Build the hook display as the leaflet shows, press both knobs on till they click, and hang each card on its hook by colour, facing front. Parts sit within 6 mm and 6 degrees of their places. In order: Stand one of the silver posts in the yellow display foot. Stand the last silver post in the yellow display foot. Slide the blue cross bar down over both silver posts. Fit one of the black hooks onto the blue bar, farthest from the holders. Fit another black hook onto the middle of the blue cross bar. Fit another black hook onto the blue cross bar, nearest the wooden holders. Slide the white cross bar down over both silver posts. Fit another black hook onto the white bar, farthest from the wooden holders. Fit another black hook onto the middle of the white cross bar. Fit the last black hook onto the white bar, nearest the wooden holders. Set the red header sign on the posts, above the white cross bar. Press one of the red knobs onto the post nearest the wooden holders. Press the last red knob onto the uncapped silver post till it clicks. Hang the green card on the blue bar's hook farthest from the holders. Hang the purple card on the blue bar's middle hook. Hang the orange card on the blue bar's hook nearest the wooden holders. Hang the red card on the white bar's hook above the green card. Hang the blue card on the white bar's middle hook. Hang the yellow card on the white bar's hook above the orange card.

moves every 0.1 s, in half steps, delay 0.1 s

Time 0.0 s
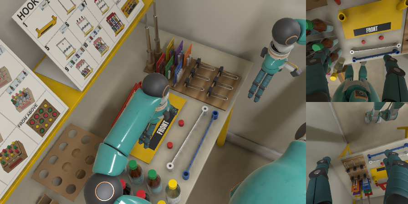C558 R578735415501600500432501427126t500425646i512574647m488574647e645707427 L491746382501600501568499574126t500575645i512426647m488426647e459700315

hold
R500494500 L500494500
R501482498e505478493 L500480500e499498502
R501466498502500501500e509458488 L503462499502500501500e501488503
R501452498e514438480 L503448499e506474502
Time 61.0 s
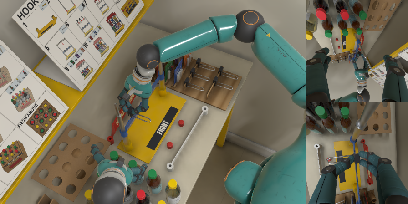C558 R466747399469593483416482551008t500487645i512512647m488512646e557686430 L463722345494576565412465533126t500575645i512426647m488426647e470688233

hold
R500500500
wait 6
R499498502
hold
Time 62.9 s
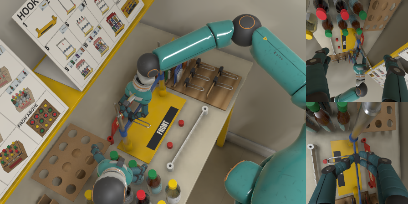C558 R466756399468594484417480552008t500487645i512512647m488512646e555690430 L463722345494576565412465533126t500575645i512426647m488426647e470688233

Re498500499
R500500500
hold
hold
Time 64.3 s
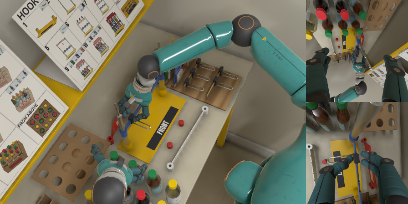C558 R466758399468594484417480552018t500482646i512517647m488517647e555690430 L463722345494576565412465533126t500575645i512426647m488426647e470688233

Rt500499500
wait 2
R507478503t500498500i500502500m500502500
R518456509503500499500
R531448518m500502500
R546456526505500498500
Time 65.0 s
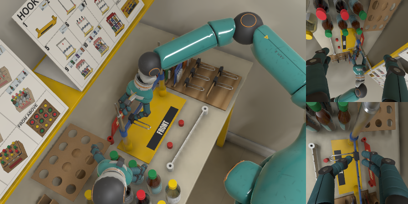C558 R468753400468594485417480552022t500480646i512519647m488519647e557687431 L463722345494576565412465533126t500575645i512426647m488426647e470688233

R563466541508500497500
R576476553508498495500
R583496557507498494500e573482528
R583514557507498494500
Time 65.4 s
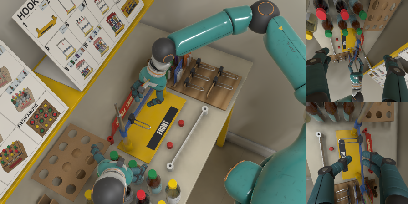C558 R481745409470595490416479550023t500479646i512520647m488520647e569682436 L463722345494576565412465533126t500575645i512426647m488426647e470688233

R581526557508500495500
R581532557508500495500
R579534556507500494500
R579536556507498494500
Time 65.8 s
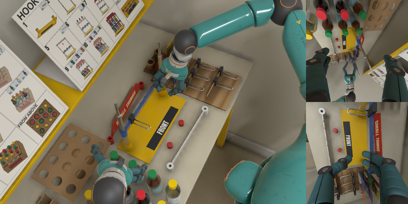C558 R496749419473596494415479549023t500479646i512520647m488520647e585681441 L463722345494576565412465533126t500575645i512426647m488426647e470688233

R579536556508498495500
R579536556508500495500e568496502
R581538557508500495500
R579536556508500497500
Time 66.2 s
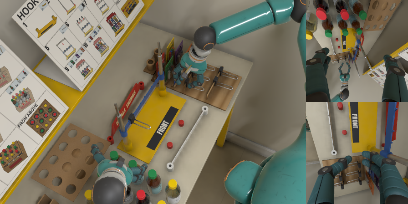C558 R516758433477597500414480547023t500479646i512520647m488520647e601682443 L463722345494576565412465533126t500575645i512426647m488426647e471688233

R579538556506500496500
R577536555507500494500
R576538553508500495500
R571538549508500497500
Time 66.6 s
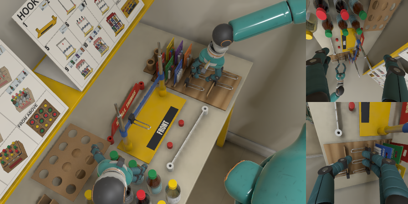C558 R533765445481598505413480546023t500479646i512520647m488520647e614682442 L463722345494576565412465533126t500575645i512426647m488426647e471688233

R556532539506500496500
R537524527
R517514513503500499500
hold
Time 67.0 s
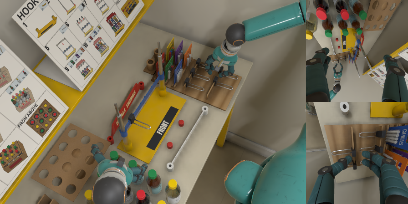C558 R545772454483598509413480545024t500479646i512520647m488520647e622682441 L463722345494576565412465533126t500575645i512426647m488426647e471688233

hold
hold
R500500500
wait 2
R498526499
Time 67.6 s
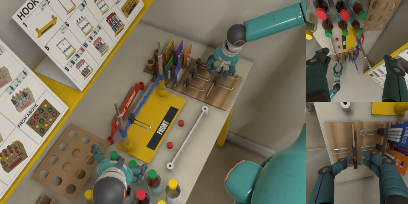C558 R546773454483598510413480545024t500479646i512520647m488520647e622682440 L463722345494576565412465533126t500575645i512426647m488426647e471688233

R496550500
R496556500497498501500
R497542501
R498524499
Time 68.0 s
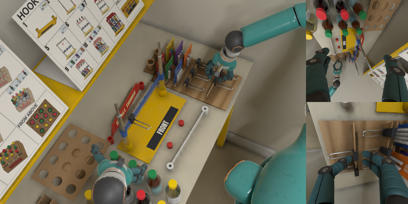C558 R545781454483598509413481545024t500479646i512520647m488520647e619685442 L463722345494576565412465533126t500575645i512426647m488426647e471688233

hold
R500500500
hold
Rt500505500i500495500m500496500
Rt500506500i500494500m500495500
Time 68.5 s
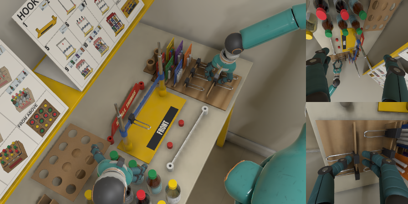C558 R545784454482598509413480544023t500479646i512520647m488520647e618686442 L463722345494576565412465533126t500575645i512426647m488426647e471688233

Rt500506500i500494500m500495500
Rt500506500i500494500m500495500
Rt500506500i500494500m500495500
Rt500501499i500499499m500495500
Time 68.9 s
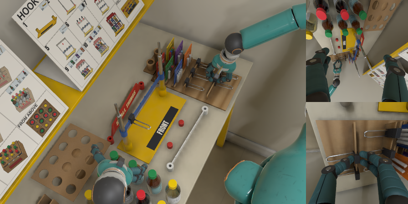C558 R545784454482598509413480544011t500486646i512514647m488514647e618686442 L463722345494576565412465533126t500575645i512426647m488426647e471688233

Rt500505498i500496498m500498499
Rt500510496i500493497m500495498
Rt500515494i500489496m500492496
Rt500515494i500488496m500490496
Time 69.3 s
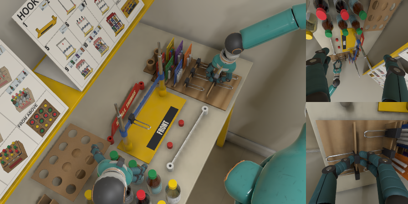C558 R545784454482598509413480544009t500487646i512513647m488513647e618686442 L463722345494576565412465533126t500575645i512426647m488426647e471688233

hold
R500492500
R500480500t500514493
R500466500
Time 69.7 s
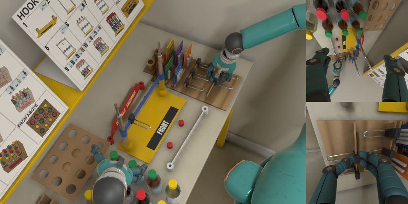C558 R545783454482598509413480544008t500487646i512512647m488513647e618686442 L463722345494576565412465533126t500575645i512426647m488426647e471688233

R501454498
R496444494
R488438491
R467432479
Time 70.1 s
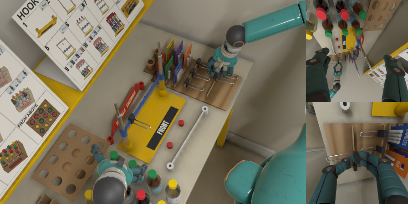C558 R545774453482598509413480544008t500487646i512512647m488513647e622683441 L463722345494576565412465533126t500575645i512426647m488426647e471688233

R446432467500502500500e468488505
R428438458e443488508
R418446451
R412454449
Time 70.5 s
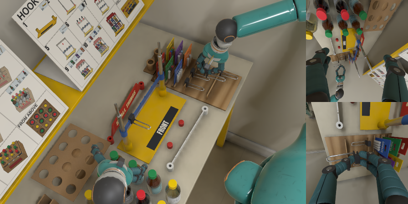C558 R532759446482598509413480545008t500488646i512512647m488513647e616680441 L463722345494576565412465533126t500575645i512426647m488426647e470688233

R411464447
R409470446
R405476446500502500500
R402482450
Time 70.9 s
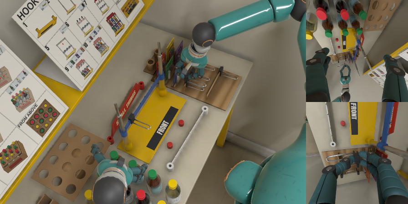C558 R513751435482598509413480545008t500488646i512512647m488513647e598680443 L463722345494576565412465533126t500575645i512426647m488426647e470688233

R401482451e397496478
R403484452
R403484452
R408490454
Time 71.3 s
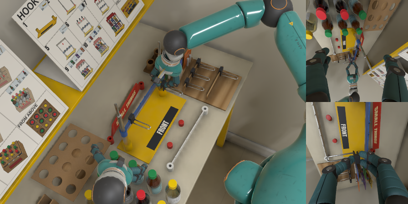C558 R492747424483598510413480546008t500488646i512512647m488513647e576680438 L463721345494576565412465533126t500575645i512426647m488426647e471687233

R417492460500502500500
R442502473
R463510484
R485510494
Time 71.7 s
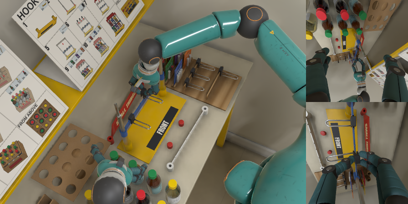C558 R477746417484598510414481547008t500488646i512512647m488513647e559682430 L463722345494576565412465533126t500575645i512426647m488426647e471688233

hold
hold
hold
hold
R503514499501498503500
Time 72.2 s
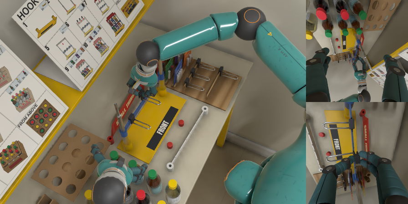C558 R475748417483598510414481547008t500488646i512512647m488513647e557683429 L463722345494576565412465533126t500575645i512426647m488426647e471688233

R504528500502498505500
R504532500501498503500
R502528501e499506502
R500528500t500513495i500488495m500490496
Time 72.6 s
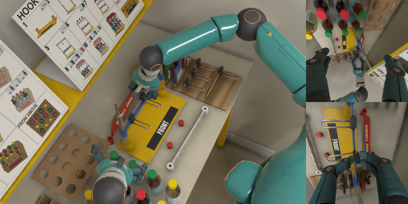C558 R476753416481598510414478545008t500488646i512512647m488513647e558685431 L463722345494576565412465533126t500575645i512426647m488426647e471688233

R498526499
R500516500
hold
R500500500
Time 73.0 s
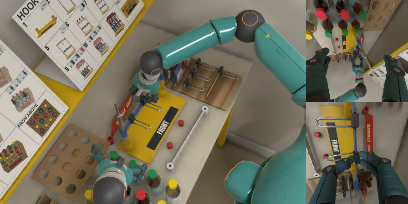C558 R476757416481598510413478545008t500487646i512512647m488512646e557686431 L463722345494576565412465533126t500575645i512426647m488426647e471688233

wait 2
Rt500507497i500494498m500495498
Rt500499500i500499500m500499500
Rt500498500i500501500m500502500
Rt500498500i500503500m500503500
Rt500497500i500504500m500504500
Rt500495500i500505500m500505500
Rt500497500m500503500
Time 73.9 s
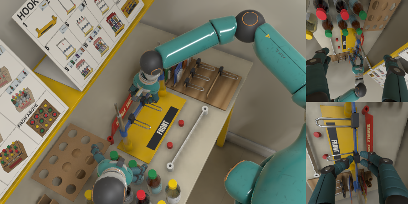C558 R476757416481598510413478545016t500483646i512516647m488516647e557686431 L463722345494576565412465533126t500575645i512426647m488426647e471688233

Rt500499499i500502499
hold
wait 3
R505478498t500498500i500502500m500502500
R512456496
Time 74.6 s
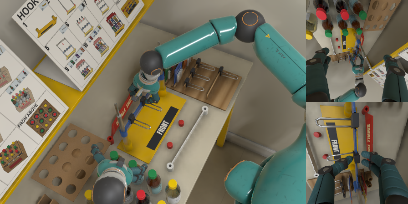C558 R476757416481598510413478545020t500481645i512518646m488518647e557686431 L463722345494576565412465533126t500575645i512426647m488426647e471688233

R525448501
R541454509
R561460525
R580468537e580474531
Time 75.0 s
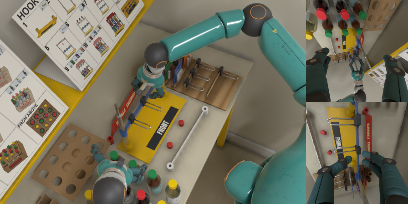C558 R481748417481598510414478545024t500479645i512520646m488520647e563681433 L463722345494576565412465533126t500575645i512426647m488426647e471688233

R589486547e589482532
R588504551499498497500e590494528
R586524554e585506524
R581528557e587506518
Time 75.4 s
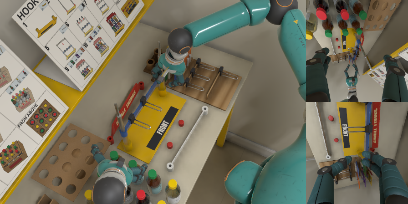C558 R499745426481598510413479545024t500479645i512520646m488520647e581678440 L463722345494576565412465533126t500575645i512426647m488426647e470688233

R580538559e583508512
R579538558
R575540556
R576546559
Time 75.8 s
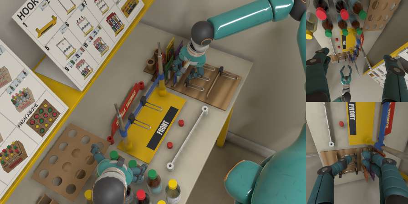C558 R516751438481598510413479545024t500479645i512520646m488520647e599679442 L463721345494576565412465533126t500575645i512426647m488426647e471687233

R574542558
R574542558
R574542558
R573544560
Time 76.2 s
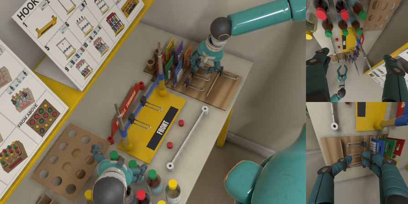C558 R532761450482598509413479545024t500479645i512520646m488520647e614681442 L463722345494576565412465533126t500575645i512426647m488426647e471688233

R570542557
R566540551
R551536541
R532528527
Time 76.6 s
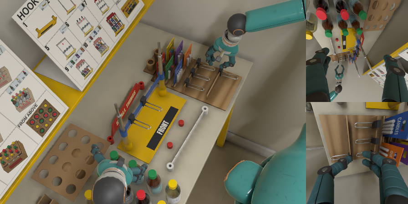C558 R547770462482598509413480545024t500479645i512520646m488520647e624681440 L463722345494576565412465533126t500575645i512426647m488426647e471688233

R517516513
hold
R500500500
hold
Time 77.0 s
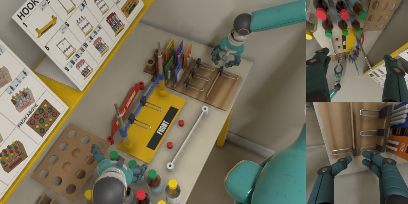C558 R552774466482598509413480545024t500479645i512520646m488520647e626682439 L463722345494576565412465533126t500575645i512426647m488426647e471688233

hold
hold
R498524499501500498500
R497548501500500496500
R497552501
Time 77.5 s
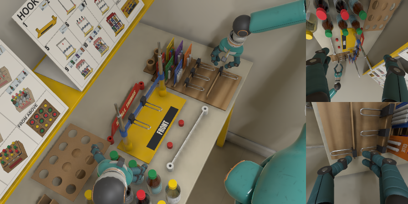C558 R552777466483598509413481545024t500479645i512520646m488520647e625682440 L463722345494576565412465533126t500575645i512426647m488426647e471687233

R497540501
R500522500
hold
hold
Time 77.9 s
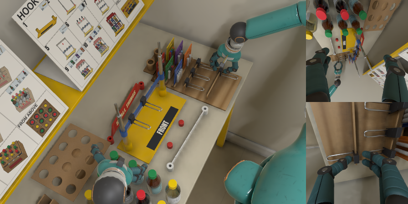C558 R552784466484598509412482545024t500479645i512520646m488520647e621686442 L463722345494576565412465533126t500575645i512426647m488426647e471688233

hold
Rt500504500i500496500m500495500
Rt500505500
Rt500505500i500496500m500495500
Rt500505500i500496500m500495500
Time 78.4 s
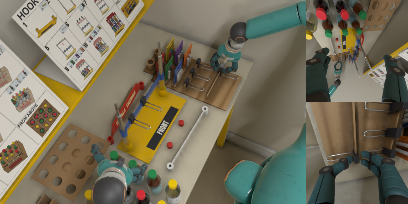C558 R552784466484598509412481545017t500483645i512517646m488516647e621686442 L463722345494576565412465533126t500575645i512426647m488426647e471688233

Rt500505500i500496500m500495500
Rt500505500i500496500m500494500
Rt500500499i500495500m500499499
Rt500504498i500498499m500496498
